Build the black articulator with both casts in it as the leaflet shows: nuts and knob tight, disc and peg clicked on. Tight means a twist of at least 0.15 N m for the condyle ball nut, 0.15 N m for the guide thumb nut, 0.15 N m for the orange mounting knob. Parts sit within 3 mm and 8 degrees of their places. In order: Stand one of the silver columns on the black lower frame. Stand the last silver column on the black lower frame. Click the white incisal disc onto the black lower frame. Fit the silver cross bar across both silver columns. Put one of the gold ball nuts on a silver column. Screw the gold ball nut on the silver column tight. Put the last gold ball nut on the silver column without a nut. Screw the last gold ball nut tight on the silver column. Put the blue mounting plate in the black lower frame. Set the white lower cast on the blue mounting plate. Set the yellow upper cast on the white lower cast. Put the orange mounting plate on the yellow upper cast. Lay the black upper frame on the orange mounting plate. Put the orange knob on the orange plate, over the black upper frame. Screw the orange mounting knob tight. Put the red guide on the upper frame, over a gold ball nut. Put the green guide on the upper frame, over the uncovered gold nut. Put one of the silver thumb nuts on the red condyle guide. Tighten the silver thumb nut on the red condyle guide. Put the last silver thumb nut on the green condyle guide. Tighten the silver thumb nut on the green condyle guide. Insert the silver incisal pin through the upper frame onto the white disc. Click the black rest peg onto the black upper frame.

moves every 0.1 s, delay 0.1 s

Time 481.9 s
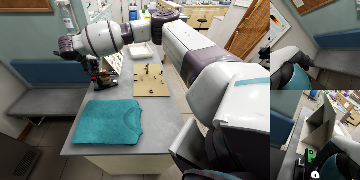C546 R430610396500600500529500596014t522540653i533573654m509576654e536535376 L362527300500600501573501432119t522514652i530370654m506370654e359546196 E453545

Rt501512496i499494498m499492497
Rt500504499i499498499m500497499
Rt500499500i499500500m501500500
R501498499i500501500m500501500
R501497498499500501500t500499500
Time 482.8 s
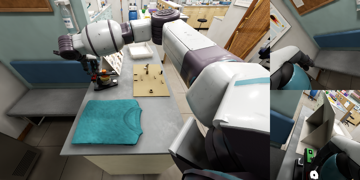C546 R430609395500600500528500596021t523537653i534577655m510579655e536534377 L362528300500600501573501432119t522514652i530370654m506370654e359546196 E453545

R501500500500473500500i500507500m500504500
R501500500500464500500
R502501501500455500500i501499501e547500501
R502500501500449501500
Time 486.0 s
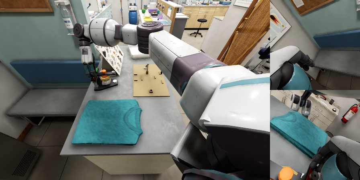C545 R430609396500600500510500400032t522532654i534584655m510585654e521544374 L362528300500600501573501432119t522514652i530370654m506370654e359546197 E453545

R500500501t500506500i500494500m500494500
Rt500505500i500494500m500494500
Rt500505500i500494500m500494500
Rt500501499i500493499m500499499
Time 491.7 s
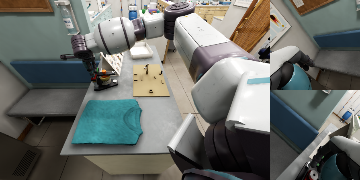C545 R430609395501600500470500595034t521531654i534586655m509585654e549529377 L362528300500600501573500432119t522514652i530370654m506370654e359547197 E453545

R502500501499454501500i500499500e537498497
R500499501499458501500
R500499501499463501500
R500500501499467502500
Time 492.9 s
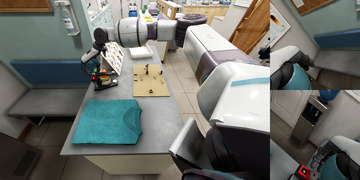C545 R431609396500600501403500474033t521531653i534585655m509585654e564538377 L362528300500600501573501432119t522514652i530370654m506370654e359546196 E453545

R499500500499456499500
R498501500499450499500e446510501
R497501500499445498500
R497500500500442498500e428502495
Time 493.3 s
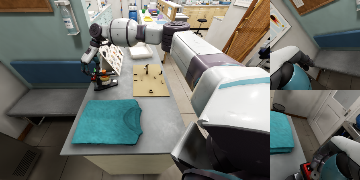C545 R431609396498600500439499421033t521531653i534585655m509585654e550545378 L362528300500600501573501432119t522514652i530370654m506370654e359546196 E453545

R497500499500446498500
R498500499500457498500
R499499499500471498500e463496492
R501499500500486498500
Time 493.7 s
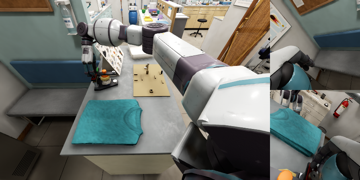C545 R431608396498600499501499400033t521531653i534585655m509585654e527546375 L362528300500600501573500432119t522514652i530370654m506370654e360546197 E453545

hold
hold
hold
hold
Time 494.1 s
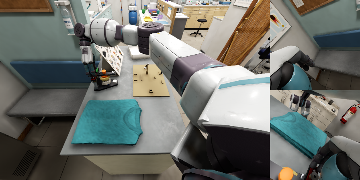C545 R430609396499600499509499400033t521531653i534585655m509585654e521545374 L362528300500600501573501432119t522514652i530370654m506370654e359547196 E453545

hold
hold
R500501500
hold
hold
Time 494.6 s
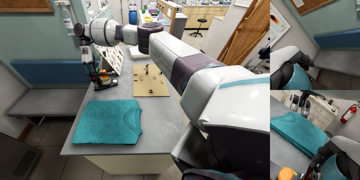C545 R430609396500600499509500400033t521531653i534585655m509585654e521545374 L362528300500600501573501432119t522514652i530370654m506370654e359547197 E453545

hold
R499502500501499500500
R499503500t500502500i500498500m500499500
R499503500t500506500i500495500m500496500
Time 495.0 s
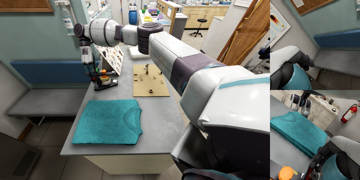C545 R430609396500600500509500400033t521531653i534584655m509585654e521545374 L362528300500600501573501432119t522514652i530370654m506370654e359546196 E453545

Ri500495500
Rt500505500i500495500m500496500
Rt500505500i500495500m500496500
Rt500505500i500495500m500496500
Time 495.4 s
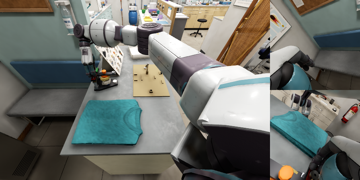C545 R430610396500600500510500400021t522538653i534578655m509580654e521545374 L362528300500600501573501432119t522514652i530370654m506370654e359546196 E453545

Rt500500499i500495500m500496500
Rt500499499i500499499m500496500
Rt500508498i499496499m500498499
Rt501517496i499494498m500497498
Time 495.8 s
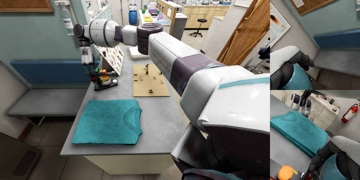C545 R430610396500600500510500400018t521537653i534575655m509576655e521545374 L362528300500600501573501432119t522514652i530370654m506370654e359546197 E453545

R500500500500502500500t502520495i499493498m500495497
R500500500500511500500t501514496m500495498
R500500500500523500500
R501500500500538500500t501514496m500494498e543500508
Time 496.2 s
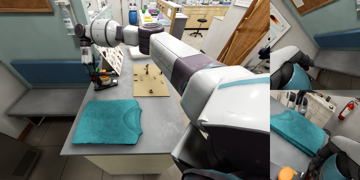C545 R430610397500600500500500400015t521541653i534575655m509578654e522546374 L362528300500600501573500432119t522514652i530370654m506370654e359546196 E453545

R502499500500549501500t503516495i498492497m500493497
R502499500500555502500t503518495m499492497e569496507
R502499500500555502500i498492497
R501499499500551502500t504518495m499491497e560490500
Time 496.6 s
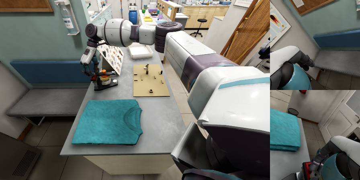C546 R430610396502600501437502422014t520542653i534574654m509578654e542545377 L362528300500600501573501432119t522514652i530370654m506370654e359546196 E453545

R501499498500547503500
R500499498500542503500
R500499499500537502500e529486497
R500499499500533502500
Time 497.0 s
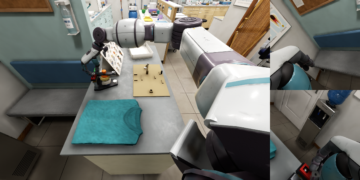C545 R431610396501600500403501474014t520542653i534575654m508578654e561541377 L362528300500600501573501432119t522514652i530370654m506370654e359546197 E453545

R500499499501532502500
R500499499501532501500e510484498
R500499499501531501500
R500499499501531501500
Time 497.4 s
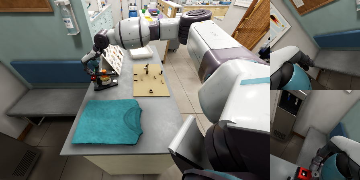C545 R431609396501600500402501519014t520542653i534575654m508578654e567534376 L362527300500600501573500432119t522514652i530370654m506370654e359546196 E453545

R500499499501532500500
R499499499501535500500t505517495i498490497m500491496
R499499499501537501500
R499499500501541501500
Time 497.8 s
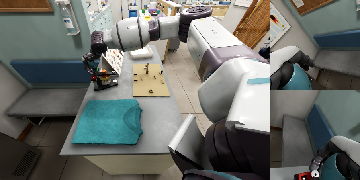C545 R431609395500600500421501561014t521542653i534575654m508577654e566532376 L363527300500600501573501432119t522514652i530370654m506370654e359546197 E453545

R499499500501547500500e466498503
R498500499501552499500
R498500499501555499500e443494500
R498500500501552499500
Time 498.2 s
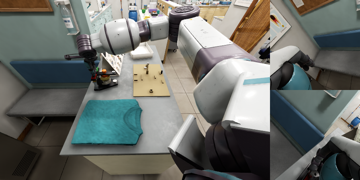C545 R431609395499600499475501597014t521542653i534575655m508577654e555532377 L363527300500600501573501432119t522514652i530370654m506370654e359546197 E453545

R498499500501542499500
R500502499501529498500
R500499500501515498500
hold
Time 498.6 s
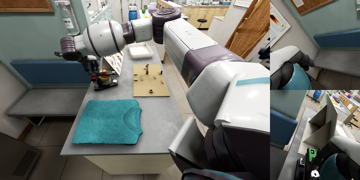C545 R430610396499600500527500596014t521542653i534575655m508577654e538533377 L362528300500600501573500432119t522514652i530370654m506370654e359547196 E453545

hold
hold
hold
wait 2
R501499500
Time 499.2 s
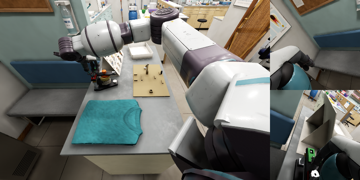C545 R430610396500600500529500596014t521542653i534575655m508577654e535534376 L362528300500600501573500432119t522514652i530370654m506370654e359547196 E453545

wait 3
Rt502510497i499494498m500495498
Rt500502500i500499500m500499500
Rt500499500i500501500m500501500
hold
R500499500t500500499i500501500m500501500
Ri500501500m500501500
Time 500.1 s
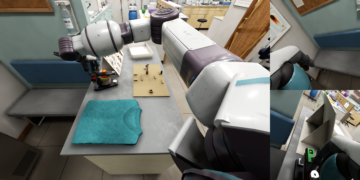C545 R430610396500600500529500596018t521539653i534577655m508578654e535534377 L362528300500600501573501432119t522514652i530370654m506370654e359547196 E453545

Rt500497500i500504500m500504500
Rt500491500i500508500m500508500
Rt501491500
Rt500495500i500504500m501503500
Rt500499500m501499500
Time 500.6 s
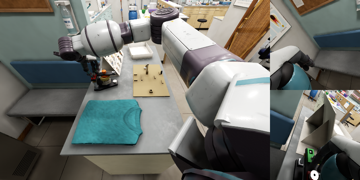C545 R430610396500600500529500596032t521532653i534584655m508586654e535534377 L362528300500600501573501432119t522514652i530370654m506370654e359547196 E453545

hold
hold
R501499500
R501498500
R501498500e501495500
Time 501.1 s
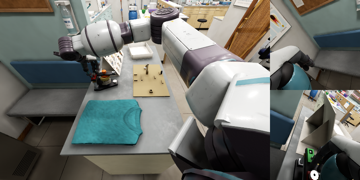C545 R430610396500600500529499596034t521531653i534585655m509585654e535533377 L362528300500600501573501432119t522514652i530370654m506370654e359547196 E453545

R501498500500497500500
R501499500500490500500
R501499500499481500500
R501500500499471500500
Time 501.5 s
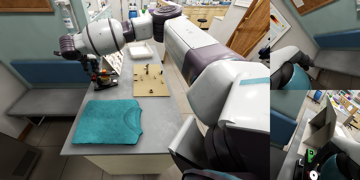C545 R431609396500600501520499598034t521531653i534585655m509585654e538532377 L362528300500600501573501432119t522514652i530370654m506370654e359546197 E453545

R501500500500461500500e542499502
R502500500500452501500
R502500500500448501500e552502499
R502499501500451501500e544496497
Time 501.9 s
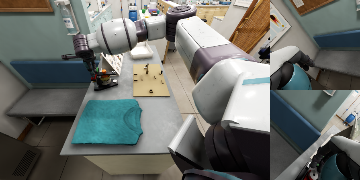C545 R431609395501600500464500593034t521531653i534585655m509585654e552532377 L362527300500600501573501432119t522514652i530370654m506370654e359546197 E453545

R501499501499455501500
R500499501499459501500e525500497
R501501501499464501500
R500500501499467501500
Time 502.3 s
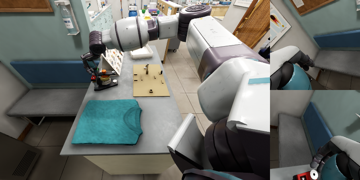C545 R431609395502600501417501555034t521531653i534585655m509585654e565531376 L362528300500600501573501432119t522514652i530370654m506370654e359546197 E453545

R501500502498468501500e507502499
R500500502499468501500
R500499502499468501500
R499501500499469500500e495525502
